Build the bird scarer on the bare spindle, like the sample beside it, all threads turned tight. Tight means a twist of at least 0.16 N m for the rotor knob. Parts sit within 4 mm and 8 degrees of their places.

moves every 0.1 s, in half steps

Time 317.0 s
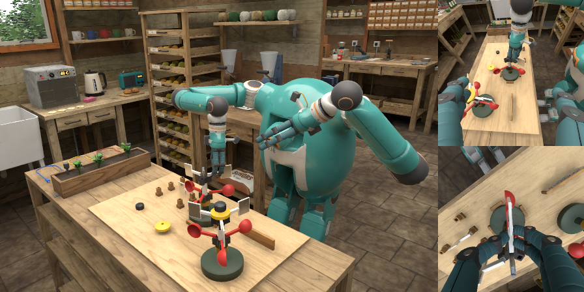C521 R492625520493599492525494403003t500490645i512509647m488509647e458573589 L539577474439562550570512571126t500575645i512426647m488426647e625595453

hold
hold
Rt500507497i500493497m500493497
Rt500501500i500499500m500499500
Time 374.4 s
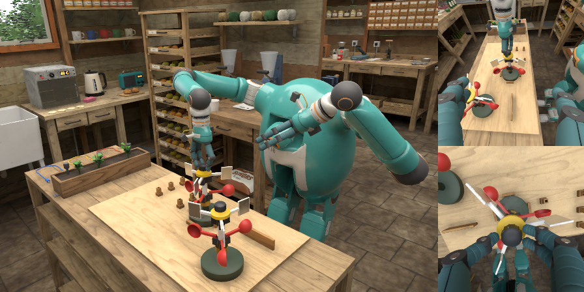C521 R481617517500600500442500582036t500472645i512526646m488526646e462553589 L538577474439562550570511571126t500575645i512426647m488426647e625595453

R500498500500482500500e501494503
R500498500500448500500
R502498501499418502500
R501502503499398502500
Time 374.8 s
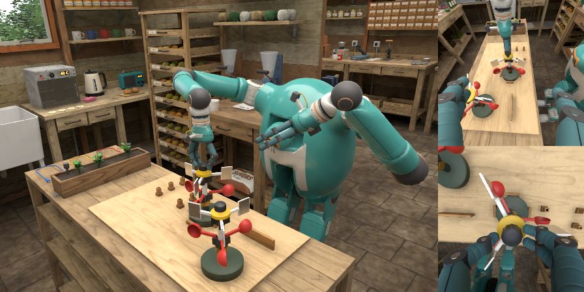C521 R481616518500600500418500558037t500473646i512526646m488526646e462553589 L538577474439562550570511571126t500575645i512426647m488426647e625595453

R499500502499388502500e496510503
R499500502499386502500
R501500503499386502500
R501500503499386502500
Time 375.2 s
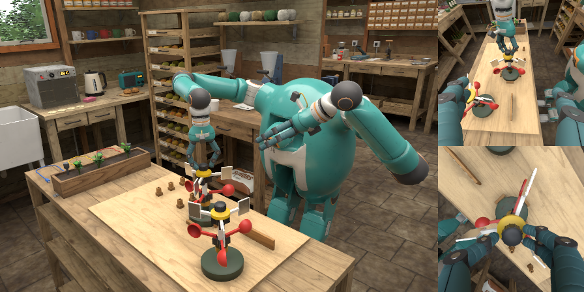C521 R481616518500600500402500479037t500473646i512526646m488526646e461556590 L539577474439562550570512571126t500575645i512426647m488426647e625595453

R500500500499386502500e498508499
R500500500498386504500
R500500500500386504500
R497500501501384503500
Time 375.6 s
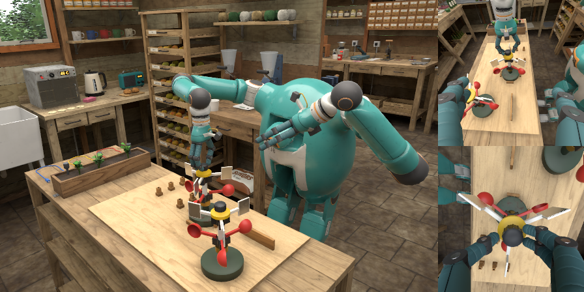C521 R481616518500600500451500413037t500473646i512526646m488526646e460559589 L538577474439562550570512571126t500575645i512426647m488426647e625595453

R497500501499386502500e498508499
R498500499499386502500
R500500500499386502500
R500500500499386502500
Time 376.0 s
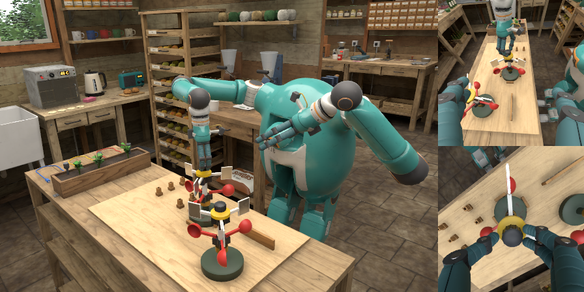C521 R481616518500600500533500405037t500473646i512526646m488526646e460561589 L538577474439562550570512571126t500575645i512426647m488426647e625595453

R498500499499386502500e499506497
R498500499500386504500
R498500499498386504500
R501500498499386502500
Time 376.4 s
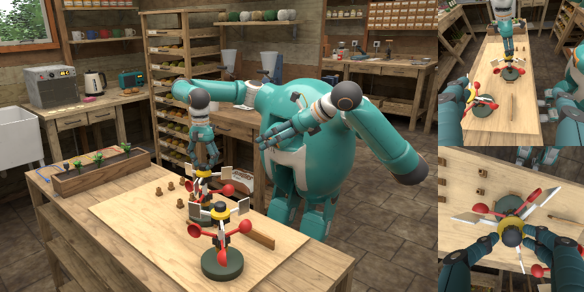C521 R481616518500600500592500461037t500473646i512526646m488526646e459563589 L538577474439562550570512571126t500575645i512426647m488426647e625595453

R500500500501386503500e501506498
R501500498499386502500
R501500498499384502500
R500502500499386502500e499506497
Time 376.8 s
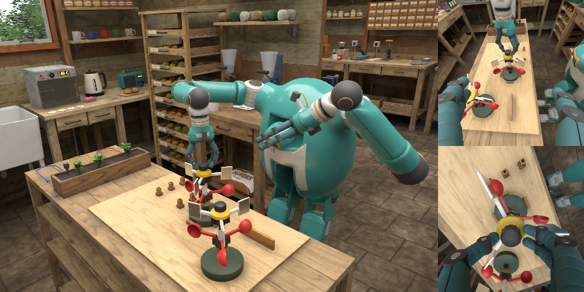C521 R481616518500600500590500544037t500473646i512526646m488526646e459565588 L539577474439562550570512571126t500575645i512426647m488426647e625595453

R501500498498386504500
R501500498498384504500
R501500498499392502500
R500500500499404502500
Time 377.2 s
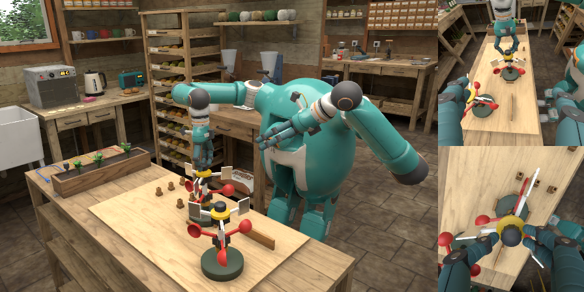C521 R481616517500600500529500596037t500473646i512526646m488526646e459567588 L538577474439562550570512571126t500575645i512426647m488426647e625595453

R502500501499430502500e500498500
R502500501499466502500
hold
hold
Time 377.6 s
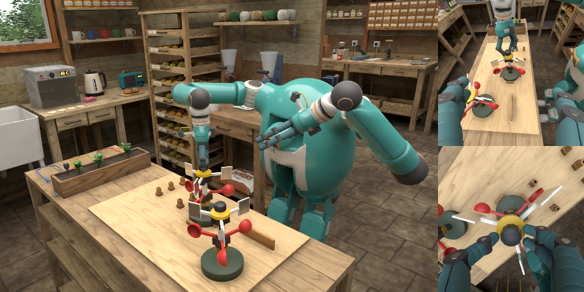C521 R481616517500600500497500600037t500473646i512526646m488526646e459567588 L538577474439562550570512571126t500575645i512426647m488426647e625595453

hold
hold
hold
R498502499
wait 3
Rt500505500i500497500m500496500
Rt500513500i500489500m500489500
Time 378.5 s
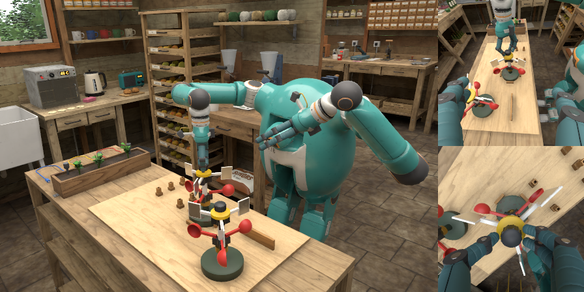C521 R481617517500600500498500600036t500473646i512526646m488526646e459567588 L538577474439562550570512571126t500575645i512426647m488426647e625595453

Ri500489500m500489500
Rt500503499i500490500m500494500
Rt500504497i500500499m500499499
Rt500511495i500496497m500495497
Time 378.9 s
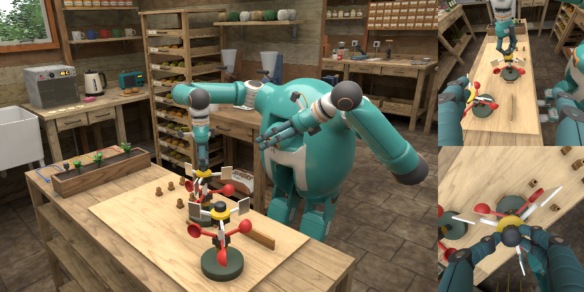C521 R481617517500600500498500600025t500478646i512520647m488520647e459567588 L538577474439562550570512571126t500575645i512426647m488426647e625595453

Rt500518493i500492496m500491496
Rm500490496
R501498503500506500500t500517494i500490497m500489497
R501498503501534498500
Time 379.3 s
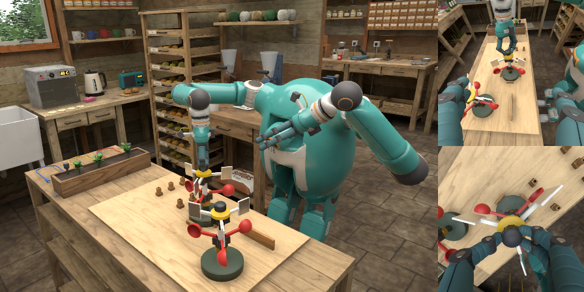C521 R481617517500600500502500600023t500480645i512519646m488519646e459567588 L538577474439562550570512571126t500575645i512426647m488426647e625595453

R499498502501566498500
R498498504501592498500m500489496
R500498504501606498500e500490504
R500498504501612498500
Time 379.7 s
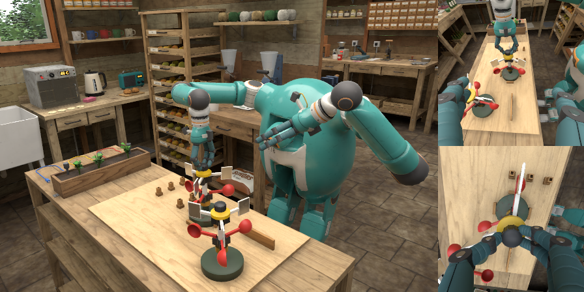C521 R481617517500600500565500576022t500480645i512519646m488519646e459566588 L538577474439562550570512571126t500575645i512426647m488426647e625595453

R500498504501612498500
R500498504502612496500e501490503
R502498505502614496500
R502498505501612498500
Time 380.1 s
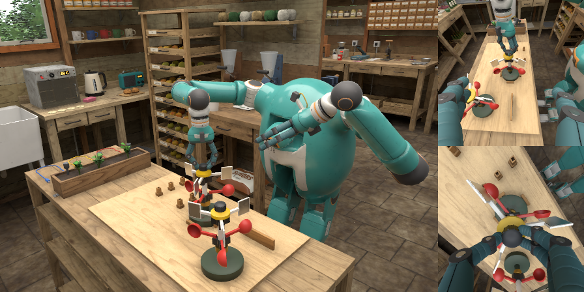C521 R480617518500600500600500504022t500480645i512519646m488519646e459564589 L538577474439562550570512571126t500575645i512426647m488426647e625595453

R503498504501612498500
R503498504501612498500e501486503
R503498504500612496500
R505498503500614496500
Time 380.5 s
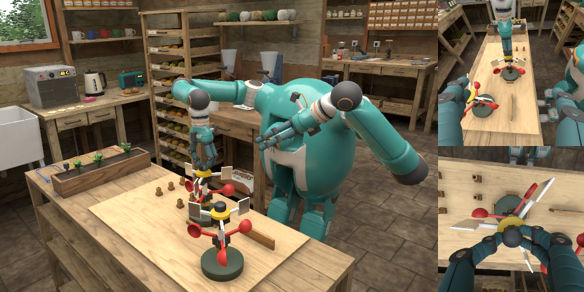C521 R480617518500600500572500430022t500481645i512520646m488520646e459563589 L538577474439562550570511571126t500575645i512426647m488426647e625595453

R505498503501614498500
R505498503501612498500e502486501
R504498500499612497500
R504498500499612497500
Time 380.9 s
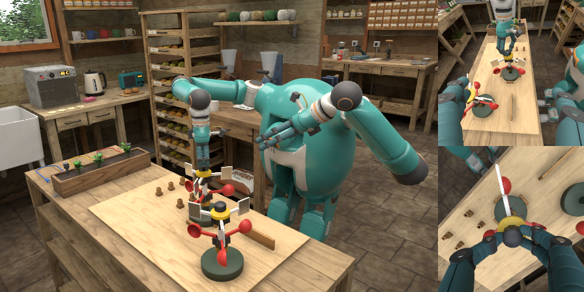C521 R481617518500600500497500400022t500481645i512520646m488520646e460561589 L538577474439562550570511571126t500575645i512426647m488426647e625595453

R504498500499612497500e504486500
R504500497500610496500
R504498497499610497500t500514494i500488496m500486495
R501498498501612498500
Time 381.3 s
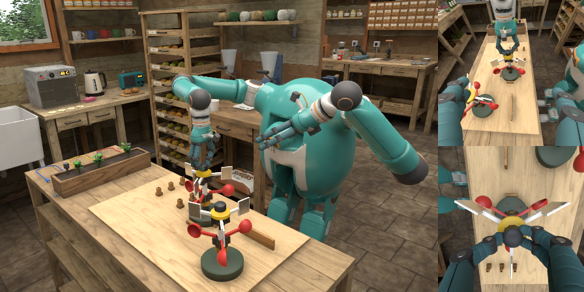C521 R481617518500600500425500434022t500481645i512520646m488521646e460559589 L538577474439562550570511571126t500575645i512426647m488426647e625595453

R501498498501612498500e503484499
R501498498501612498500
R501498498499610497500
R498498499499612497500e504486502
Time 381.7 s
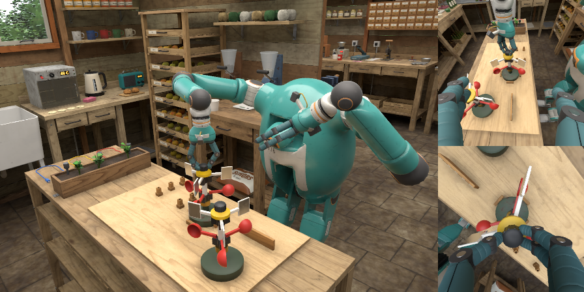C521 R481617518500600500400500509022t500481645i512520646m488520646e461556589 L538577474439562550570512571126t500575645i512426647m488426647e625595453

R498498499501610498500
R498498499501600498500
R500500500501590498500
R499498502501576498500
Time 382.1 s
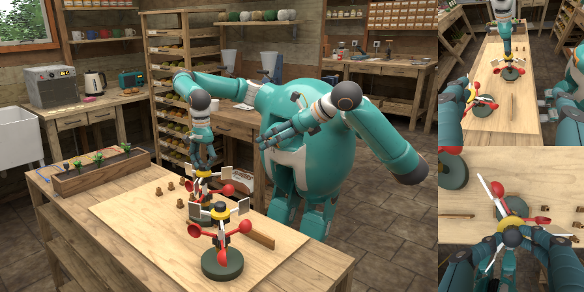C521 R481617517500600500430500572022t500480645i512519646m488520646e462554589 L538577474439562550570512571126t500575645i512426647m488426647e625595453

R499498502501562498500e504488502
R499498502500536500500
hold
hold
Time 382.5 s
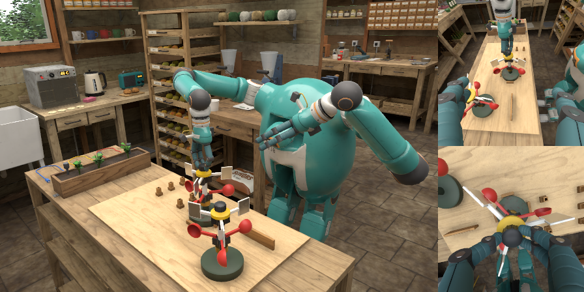C521 R481617517500600500447500585023t500480645i512519646m488520646e462552589 L538577474439562550570511571126t500575645i512426647m488426647e625595453

Rt500516494i500491497m500488496
Rt500512496i500493498m500491498
Rt500504499i500498499m500497499
Rt500499500i500501500m500501500
Rt500498500i500502500m500502500
Rt500497500i500503500m500503500
R500500500t500497500i500504500m500504500
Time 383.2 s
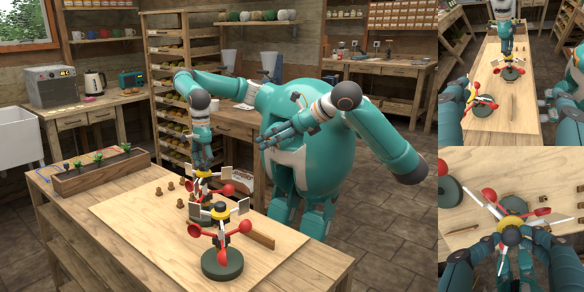C521 R481617518500600500447500585028t500476646i512521646m488522646e462552589 L538577474439562550570512571126t500575645i512426647m488426647e625595453

Rt500491499i500509500m500507500
Rt500493499m500506500
Rm500505500
hold
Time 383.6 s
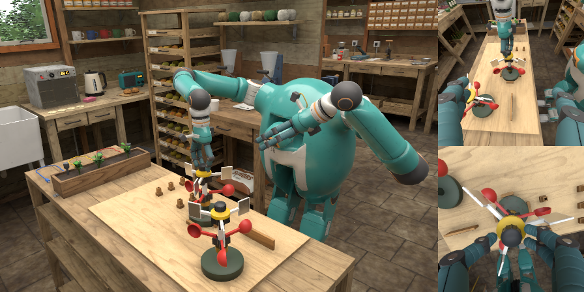C521 R481617517500600500447500585043t500469645i512529646m488528646e462552589 L538577474439562550570511571126t500575645i512426647m488426647e625595453

R500498500
R500482500
R503460504497500501500
R510438516492500503500
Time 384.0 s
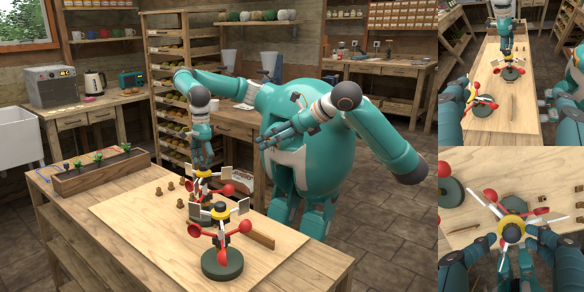C521 R481613518500600499447500585044t500469645i512530646m488530646e462551590 L538577474439562550570511571126t500575645i512426647m488426647e625595453

R515428528487500507500e504454545
R519444533484500510500e516426556
R523466534483498511500e536396560
R520478535484498510500e555384558
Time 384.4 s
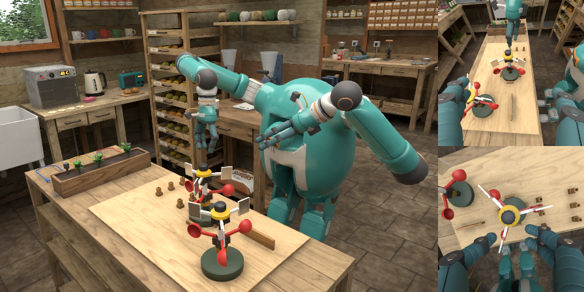C521 R485602524493599488447506584044t500469645i512530646m488530646e466535601 L538577474439562550570511571126t500575645i512426647m488426647e625595453

R520478535484500510500e569384559
R517476536484502510500e578396554 Le504496502
R517476536484500510500e584406551
R514486530487500507500e568436538
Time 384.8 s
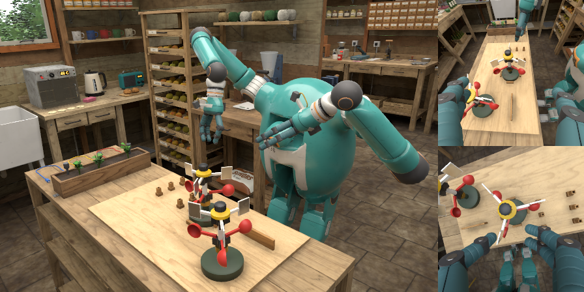C521 R489597531487596476446513583044t500469645i512530646m488530646e482513613 L538577474440562550570511571126t500575645i512426647m488426647e626595453

Re536468521
hold
hold
hold
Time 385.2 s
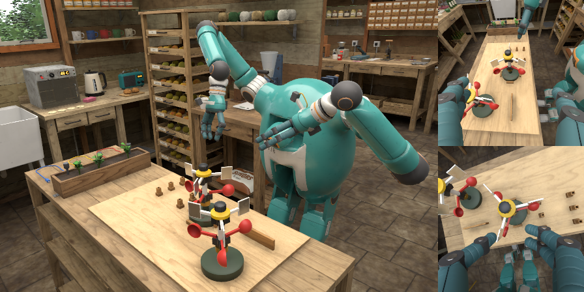C521 R490596533485595473446515583044t500469645i512530646m488530646e487509615 L538577474439562550570512571126t500575645i512426647m488426647e626595453

hold
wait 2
R499500502
hold
hold
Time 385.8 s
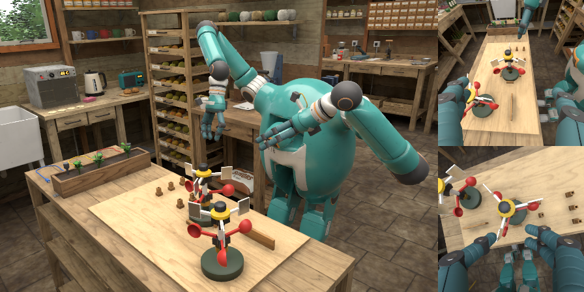C521 R490596533485595473446515583044t500469645i512530646m488530646e486509615 L538577474439562550570512571126t500575645i512426647m488426647e626595453

hold
hold
hold
hold
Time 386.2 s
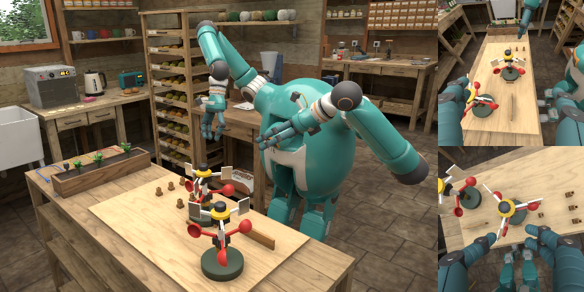C521 R490596533485595473446515583044t500469645i512530646m488530646e486509615 L538577474439562550570512571126t500575645i512426647m488426647e626595453

hold
hold
hold
hold
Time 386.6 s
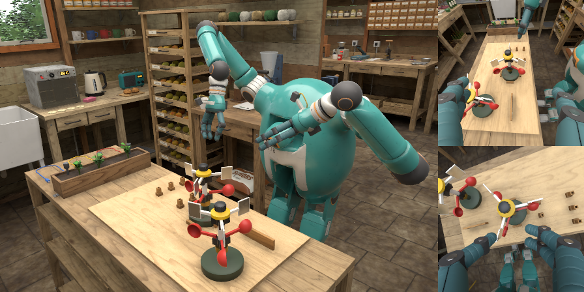C521 R490596533485595473446515583044t500469645i512530646m488530646e486509615 L538577474439562550570512571126t500575645i512426647m488426647e626595453

done
